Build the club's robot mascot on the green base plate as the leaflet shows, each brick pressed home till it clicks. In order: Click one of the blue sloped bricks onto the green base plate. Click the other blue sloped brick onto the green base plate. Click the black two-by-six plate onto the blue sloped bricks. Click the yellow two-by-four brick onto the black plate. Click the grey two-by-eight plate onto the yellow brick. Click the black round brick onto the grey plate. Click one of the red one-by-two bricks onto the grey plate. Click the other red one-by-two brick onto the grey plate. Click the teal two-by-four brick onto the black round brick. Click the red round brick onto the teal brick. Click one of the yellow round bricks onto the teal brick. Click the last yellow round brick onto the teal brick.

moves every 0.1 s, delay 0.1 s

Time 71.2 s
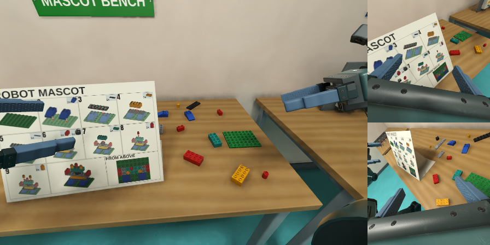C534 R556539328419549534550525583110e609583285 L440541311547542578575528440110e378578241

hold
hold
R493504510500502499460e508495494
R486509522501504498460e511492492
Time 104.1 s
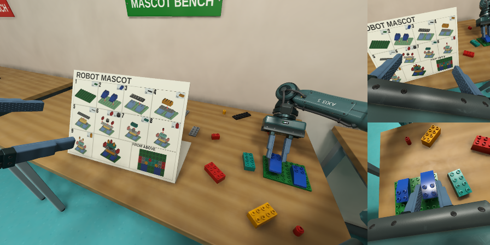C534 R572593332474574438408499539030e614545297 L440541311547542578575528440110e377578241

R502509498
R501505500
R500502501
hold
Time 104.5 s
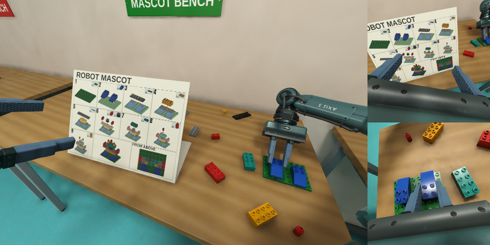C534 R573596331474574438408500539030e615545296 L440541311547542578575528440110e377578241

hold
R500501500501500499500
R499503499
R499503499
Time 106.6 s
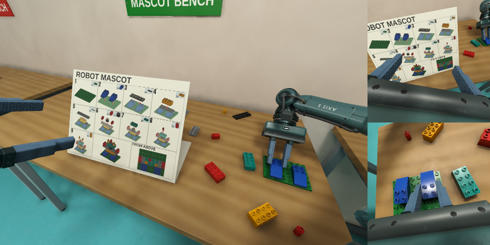C534 R573597331475575439408500538030e615546296 L440541311547542578575528440110e377578241

hold
R500500500
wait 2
R501501499
R501502499
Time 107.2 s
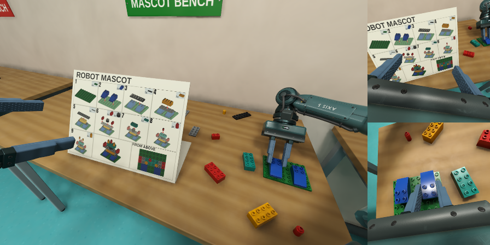C534 R573596331475575439408500538030e615546296 L440541311547542578575528440110e377578241

R501504499
R500504499
R500504500500500499500
R500505500501500499500
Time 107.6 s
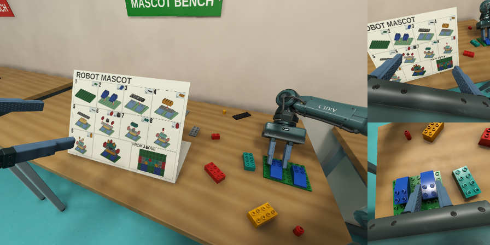C534 R573598331475575439408500538030e615546296 L440541311547542578575528440110e377578241

R500506500
R500508500
R500510501501500499500
R500512501502500499500
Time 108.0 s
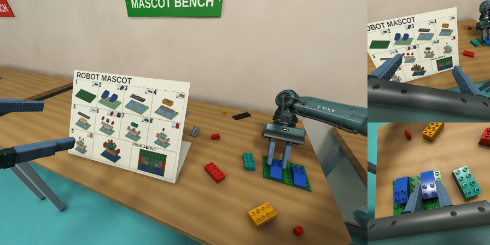C534 R573598331475575439408500538030e615546296 L440541311547542578575528440110e378578241

R500513501
R500513501503500499500
hold
hold
R500506500501501499500
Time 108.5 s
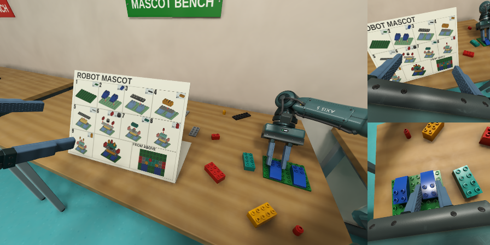C534 R573599331475575439407499538030e615546297 L440541311547542578575528440110e378578241

R500501500500501499510
R500500500499500499508
hold
hold
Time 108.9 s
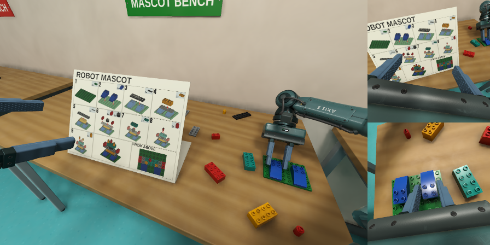C534 R573598331475575439408500538038e615546296 L440541311547542578575528440110e377578241

R500499500
hold
hold
hold
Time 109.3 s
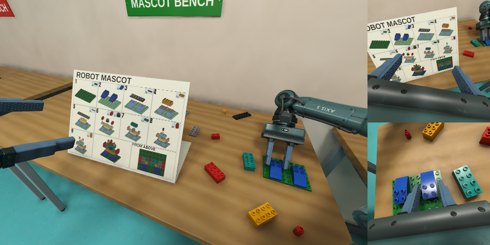C534 R573598331475575438407501538038e615546296 L440541311547542578575528440110e377578241

R500490500
R500481501500501500500e502493498
R499482506500506500500e501493499
R498489511499512501540
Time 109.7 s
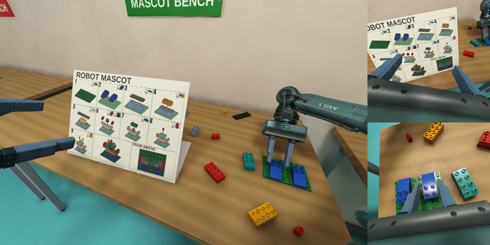C534 R573594331475575439408501539038e615545296 L440541311547542578575528440110e377578241

R498493516498515501540
R498493519498517501540
R498493520499518501540
R499494520499519501540
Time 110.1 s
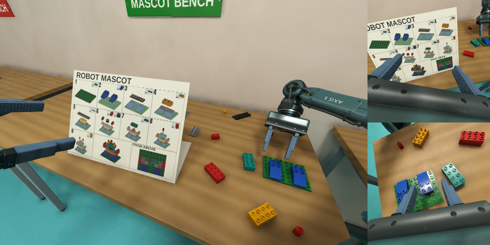C534 R572590337462573444418501557058e615544296 L440541311547542578575528440110e378578241

R499495521498519502540
R498496521498519502534
R498496521499518501500
R499496521499518501500
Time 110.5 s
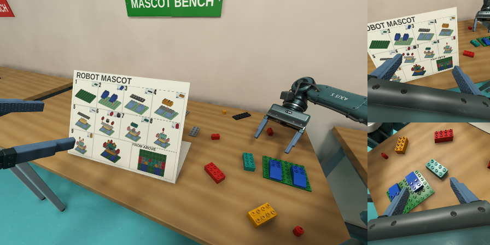C534 R572588346445571455437500578094e615544297 L440541311547542578575528440110e377578241

R499496522499518502500
R499497523500519502500
R499497523500519502500
R500497522499519502500
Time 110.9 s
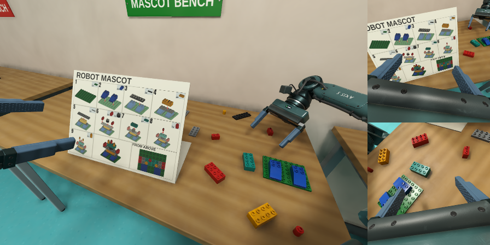C534 R571586356433569471460500592110e615545297 L440541311547542578575528440110e377578241

R500498522499518502500
R500498523500518502500
R501499523500518502500
R501499523500519502500
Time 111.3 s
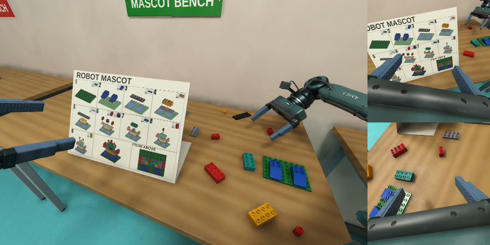C534 R571585365426566490487500599110e615545296 L440541311547542578575528440110e377578241

R501499523500519502500
R501499523501518502500
R501500524501518502500
R501501523501519502500
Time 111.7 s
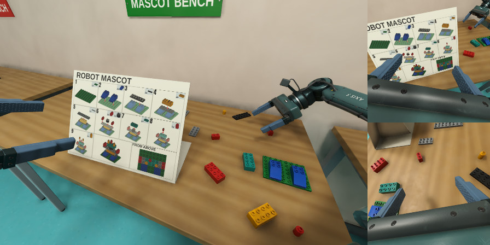C534 R572584376424564511515500599110e616545294 L440541311547542578575528440110e378578241

R501501523501519501500
R502501523501518501500e502497498
R502501523501518502500e502497499
R502502523501519502500e502498498
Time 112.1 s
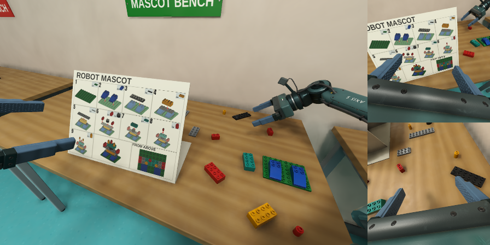C534 R572585386428562533541500591110e617545293 L440542311547542578575528440110e378578241

R502503523501519502500
R502503523501518501500
R503505522501518501500
R503505522502519501500
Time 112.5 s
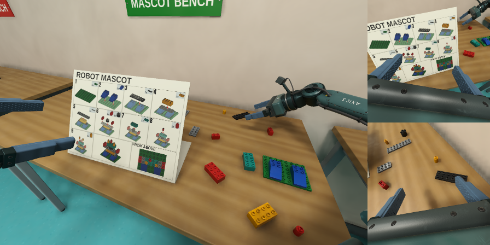C534 R573585396438559552565500576110e617544293 L440541311547542578575528440110e377578241

R503507521502519501500
R502507521502518501500
R503507519501517501500
R503507517501517500500
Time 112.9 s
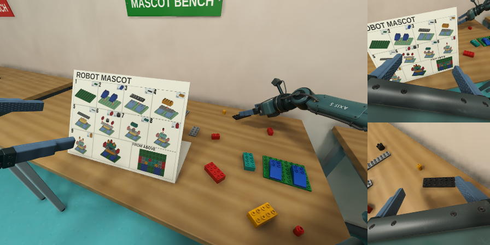C534 R575588405454556568583500556110e616544295 L440541311547542578575528440110e377578241

R502506513501514500500
R501504509502509501500
R501503505501505500500
R501502502500502500500
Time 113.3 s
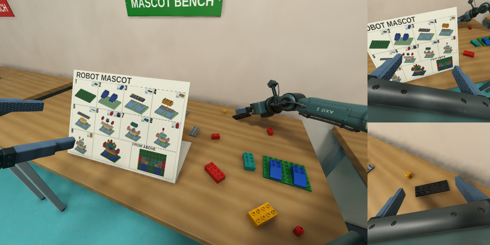C534 R575590411467554577592500539110e614543298 L440541311547542578575528440110e378578241

hold
hold
hold
hold
R497510506500498500500
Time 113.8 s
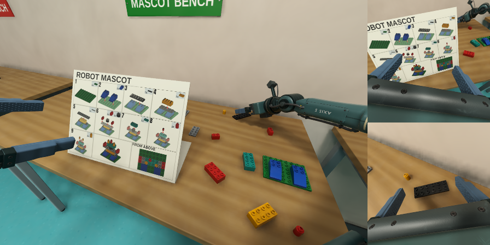C534 R575591411469554578593500537110e613543298 L440541311547542578575528440110e377578241

R494521512500497500500
R493523512
R495517509
R498511505
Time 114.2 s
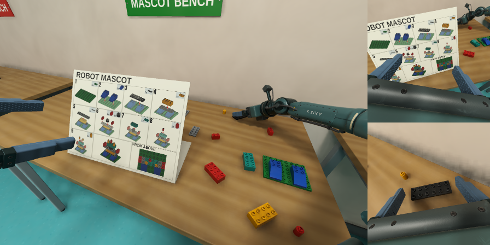C534 R574597415467555577592500540110e610546303 L440541311547542578575528440110e377578241

R500507502
R500503500
hold
hold
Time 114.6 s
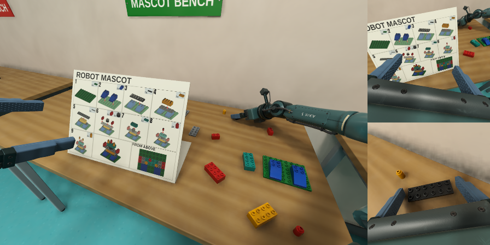C534 R573601416467554577592500539110e608548304 L440541311547542578575528440110e377578241

R500500500500500500460
R500500500500500500460
R500500500500500500460
R500500500500500500460
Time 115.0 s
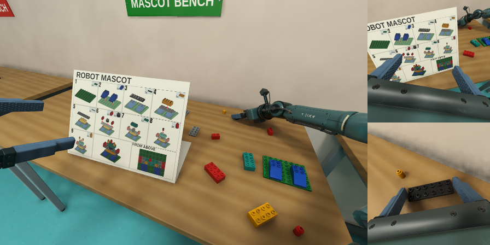C534 R573601416467554577592500540095e608548304 L440541311547542578575528440110e377578241

R500500500500500500490
R500500500500500500490
R500500500500500500490
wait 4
R501489500
R499477499
R491468492500501500500
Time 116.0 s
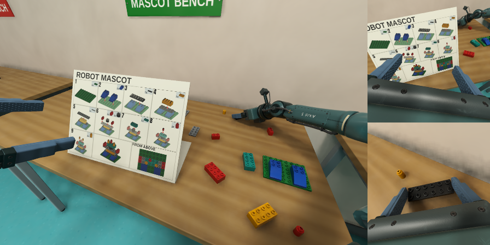C534 R573599416467554577592500540095e608547304 L440541311547542578575528440110e377578241

R481466483500503500500
R473471476500504500500
R469480472499503500500
R474487477500503500500e505493493
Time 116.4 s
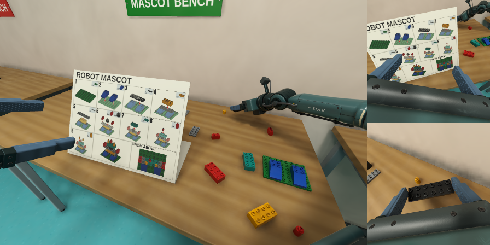C534 R566586410469554578593500537095e612540300 L440541311547542578575528440110e377578241

R481489484e503495496
R490493492
hold
hold
